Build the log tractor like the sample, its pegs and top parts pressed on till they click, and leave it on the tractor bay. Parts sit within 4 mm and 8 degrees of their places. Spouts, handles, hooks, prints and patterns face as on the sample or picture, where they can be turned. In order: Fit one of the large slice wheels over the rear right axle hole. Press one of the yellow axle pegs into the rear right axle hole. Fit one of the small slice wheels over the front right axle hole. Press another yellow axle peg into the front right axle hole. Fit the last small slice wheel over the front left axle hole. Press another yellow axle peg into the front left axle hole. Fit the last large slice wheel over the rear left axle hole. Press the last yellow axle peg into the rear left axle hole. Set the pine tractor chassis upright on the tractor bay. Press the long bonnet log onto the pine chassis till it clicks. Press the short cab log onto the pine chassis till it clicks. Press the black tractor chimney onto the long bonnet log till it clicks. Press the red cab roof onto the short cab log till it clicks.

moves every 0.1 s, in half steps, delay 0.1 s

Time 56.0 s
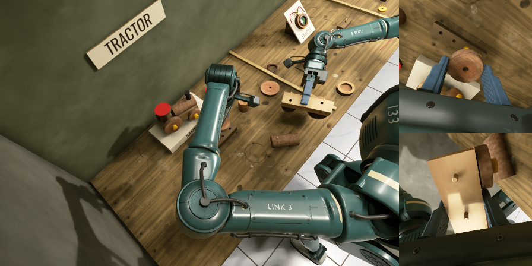C559 R554673366463532413512595529047e650658426 L493664351493600503457500410050e484605276

R497494494480530512500 L595480537501506499500
R497494494480530512500 L595482537501506499500
R497494494482530513500 L597484539500506500500
R499494496483528514500 L598484537499506499500
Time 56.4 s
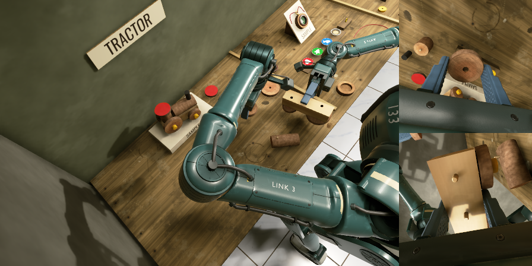C559 R554672365441515421509599512047e661662421 L514659359493600504453500412050e487599289

R500494497486526514500 L597484539e536472572
R499494499490518510500 L588486536501504499500e537474565
R499496499496508504500 L575488529501504499500e533482555
L551492519501504499500
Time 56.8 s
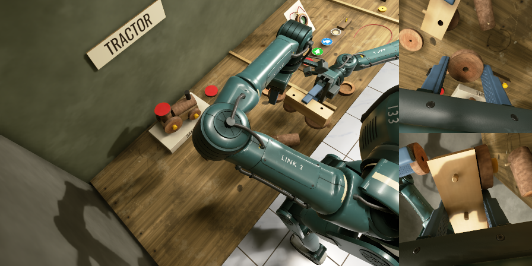C559 R553671364426501432500600501047e668668416 L534656367493600503450499413050e495593305

L520496508
hold
R500500500
hold
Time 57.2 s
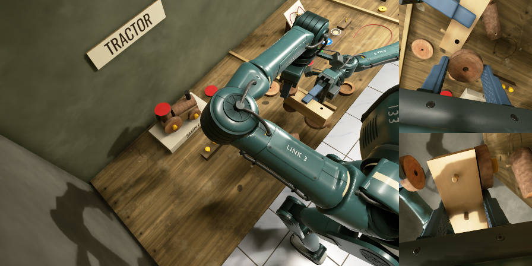C559 R553671364426500433500600500047e668668415 L541655370494600504449500414050e497592310

L509504503
L527508510
L534516511
L526524508
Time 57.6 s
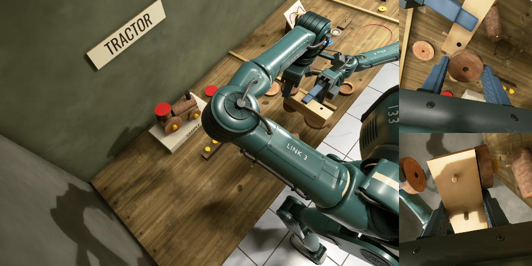C559 R553671364426500433500600500047e668668415 L543656371494600504449500414050e499592312

L514528503
L504526501
L501526501
L500524500
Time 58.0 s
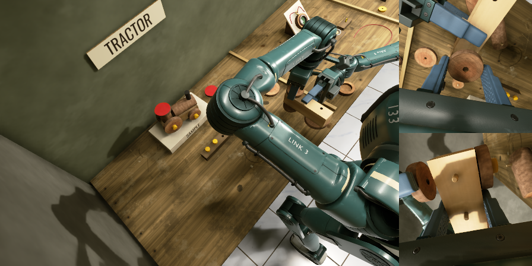C559 R553671364426500433500600500047e668668415 L547661372494600504449500414050e500594316

L500518500
hold
hold
hold
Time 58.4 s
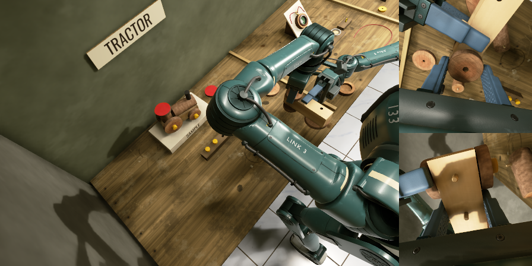C559 R553671364426500433500600500047e668668415 L547665372494600504449500414050e500596317

L500498500500500500515
hold
L500498500
L500494500
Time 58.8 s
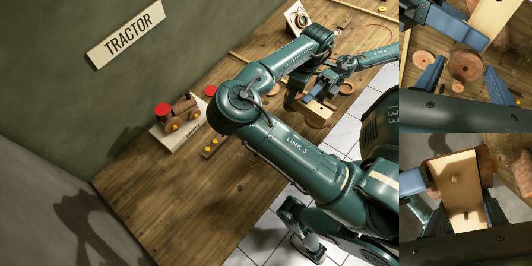C559 R553671364426500433500600500047e668668415 L547665372494600504449500414065e500596317

L500480500
L496466499
L476462490500494500500e493482473
L453466485499490499500e483486458
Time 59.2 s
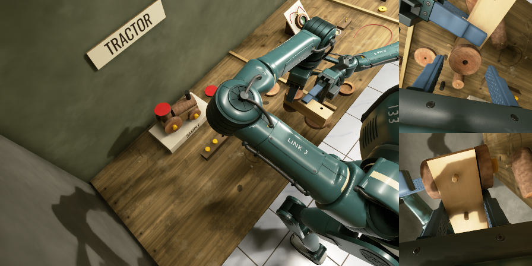C559 R553671364426500433500600500047e668668415 L546660372494600504449500414065e500594316

L429488478499484499500e468502447
L415514475499480499500e461516442
L413534474497480497500e463526444
L416544474499480499500e467530448
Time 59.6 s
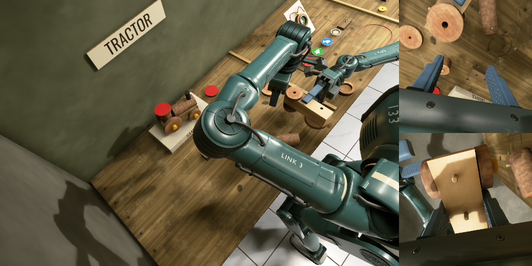C559 R553671364426500433500600500047e668668415 L531659367495600502461500408065e494594305

L418552475499480499500e470534451
L422552477500480497500e474532455
L422552477500480497500
L421552475499480499500
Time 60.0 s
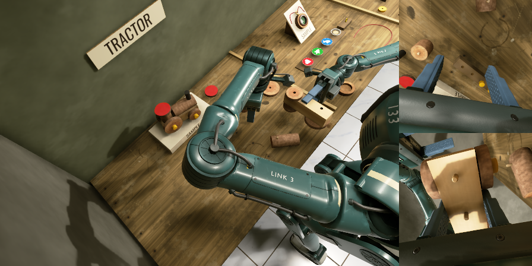C559 R553671364426500433500600500047e668668415 L513670362497600501475500403065e487602294

L421554475499480499500
L422552477500480500500
L422550477501480499500
L423550478500482497500
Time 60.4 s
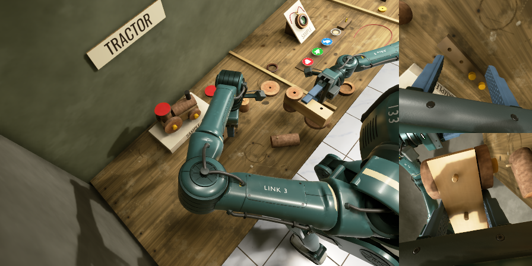C559 R553671364426500433500600500047e668668415 L496682356498600500490500400065e483609286

L433544479499484499500
L450534485500488500500
L472518492500492500500
hold
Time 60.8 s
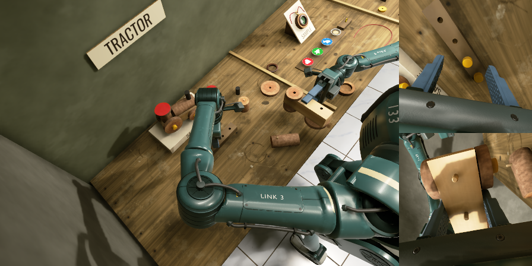C559 R553671364426500433500600500047e668668415 L483691352500600500501500400065e482615281

hold
hold
hold
L500514497501502501465e500500500
L499530496e500504500
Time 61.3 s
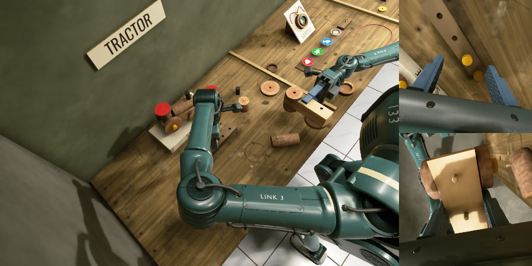C559 R553671364426500433500600500047e668668415 L483691352500600500502500400065e482615280

L499534496
L500528497
L500516500
hold
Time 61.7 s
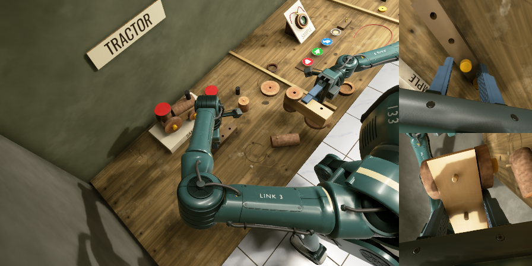C559 R553671364426500433500600500047e668668415 L482697352500600500501500400033e482617281

L500500500
hold
L500500500500500500470
hold
hold
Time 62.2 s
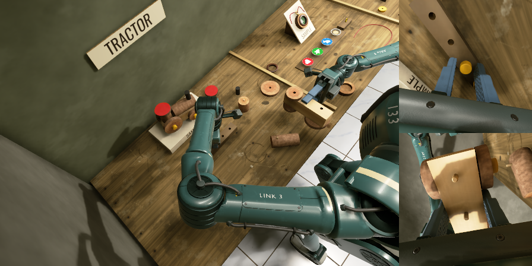C559 R553671364426500433500600500047e668668415 L482698352499600500501500400024e482617281

hold
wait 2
L500498500
L500488500
L500474500
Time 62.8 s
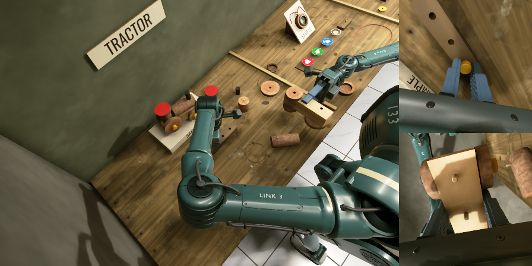C559 R553671364426500433500600500047e668668415 L482697352500600500501500400016e482617281

L501464499
L503456500
L516444504499504499500
L534434511500508500500
